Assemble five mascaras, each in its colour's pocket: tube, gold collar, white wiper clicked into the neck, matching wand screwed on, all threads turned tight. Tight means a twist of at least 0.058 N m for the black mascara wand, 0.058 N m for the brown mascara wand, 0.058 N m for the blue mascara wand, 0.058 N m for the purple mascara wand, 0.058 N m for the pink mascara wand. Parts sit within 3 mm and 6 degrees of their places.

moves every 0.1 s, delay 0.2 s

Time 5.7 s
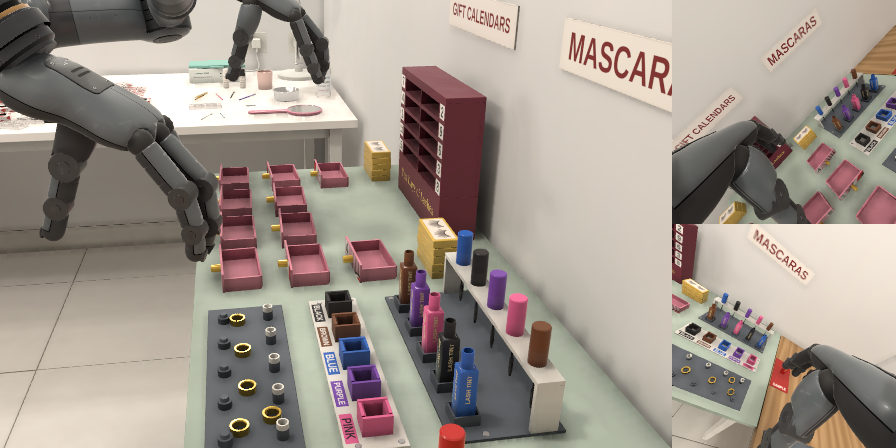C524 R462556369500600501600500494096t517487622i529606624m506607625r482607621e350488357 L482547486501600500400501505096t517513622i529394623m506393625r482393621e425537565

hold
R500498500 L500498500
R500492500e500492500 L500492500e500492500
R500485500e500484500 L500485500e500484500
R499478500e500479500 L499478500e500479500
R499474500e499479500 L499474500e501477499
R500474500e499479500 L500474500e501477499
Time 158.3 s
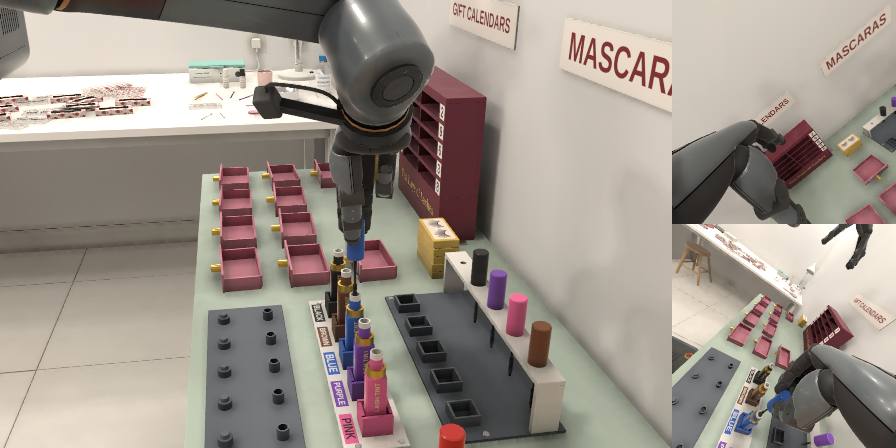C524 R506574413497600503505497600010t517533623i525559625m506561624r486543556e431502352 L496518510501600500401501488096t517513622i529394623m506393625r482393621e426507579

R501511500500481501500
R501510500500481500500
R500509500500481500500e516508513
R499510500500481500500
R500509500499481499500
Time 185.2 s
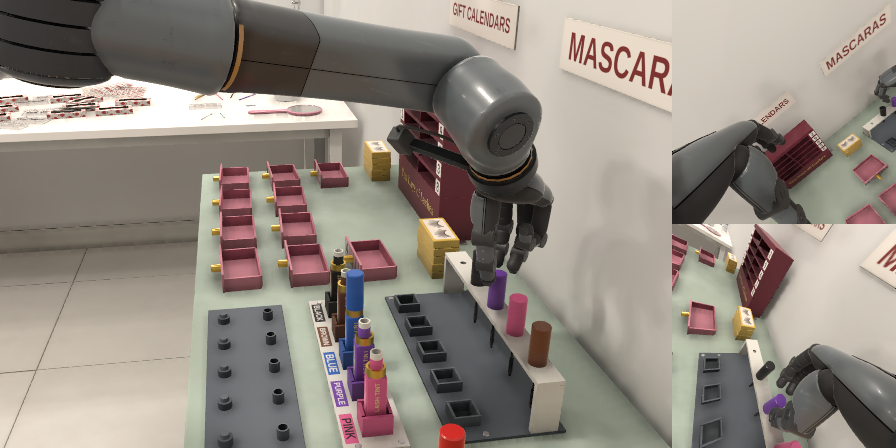C524 R546591420498600500558501581027t517525623i525569624m506569625r487540566e452518375 L496518510501600500401501488096t517513622i529394623m506393625r482393621e426507579

hold
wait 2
Rt500502500i500498500m500497500
Rt500504500i500496500m500495500
Rt500504500i500496500m500495500
Rt500504500i500495500m500495500
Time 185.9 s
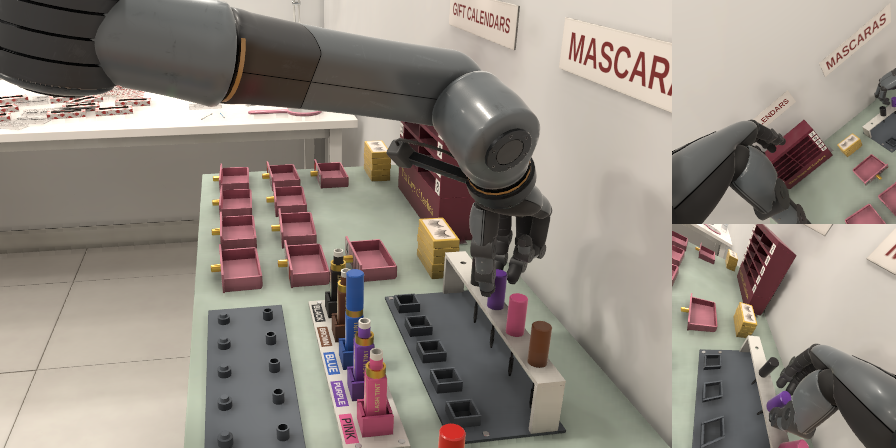C524 R546593420498600500558501581025t517526623i525568625m506567625r487540566e452519375 L496518510501600500401501488096t517513622i529394623m506393625r482393621e426507579

Rt500503500i500495500m500495500
Rt500503500i500495500m500495500
Rt500504500i500495500m500495500
Rt500499500i500495500m500500499
Ri500495500m500501499
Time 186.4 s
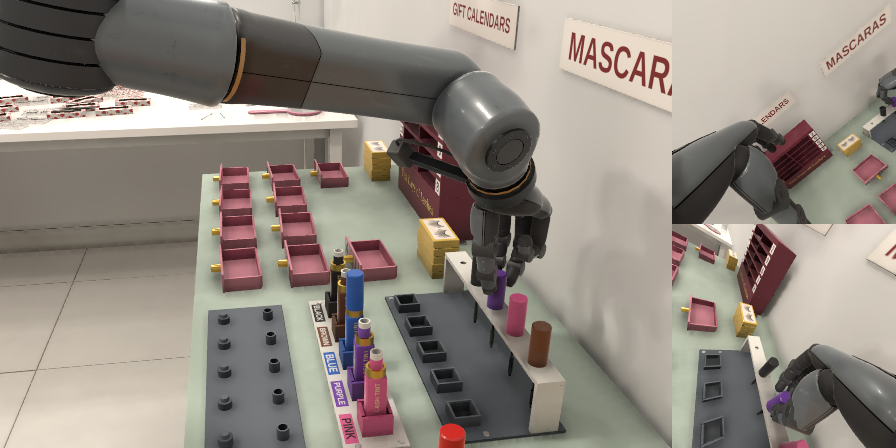C524 R546593420498600500558501581013t517530624i525560625m506560625r487540566e452519375 L496518510501600500401501488096t517513622i529394623m506393625r482393621e426507579

Rt500505499i500499499m500497499
Rt501511498i500498499m500494499r500500498
Ri500499499m500495499r500500497
Ri500497498m500495498
R500498501t501510497i500496498r500500497e500495500
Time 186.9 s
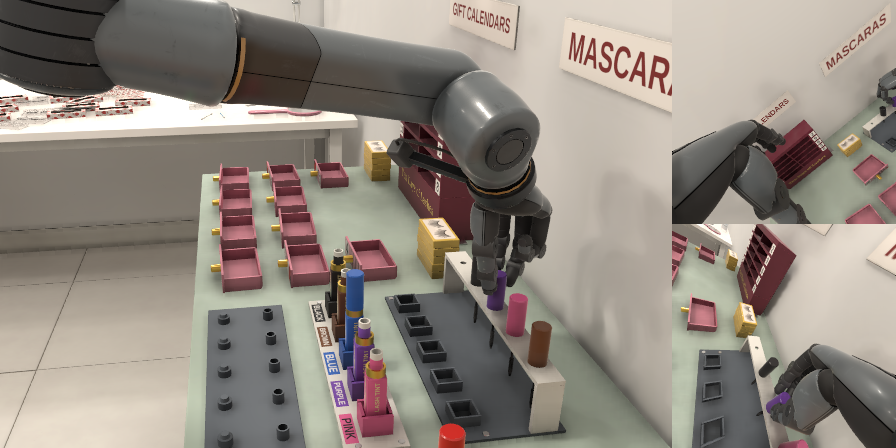C524 R546593420498600500558501581011t517531624i525558625m506559625r487540565e452519375 L496518510501600500401501488096t517513622i529394623m506393625r482393621e426507579

R500494502r500500497
R500483502499496499500m500494498
R500474501499492500500r500500497
R500466500500491500500m500494497
R497463499501490500500r500501497
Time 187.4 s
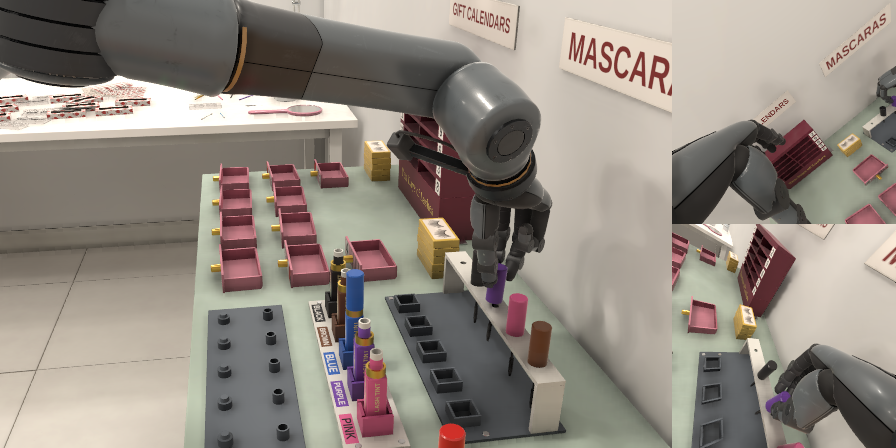C524 R546588421499600499555501584010t517532623i525558624m506559625r487541561e453515375 L496518510501600500401501488096t517513622i529394623m506393625r482393621e426507579

R488468493500489500500t500510497
R477477487500489500500t500511497i500495499m500493497
R466483480501489500500t500512496r500501499e478486470
R459486477501489501500m500492497
R457488476501489501500r500501499
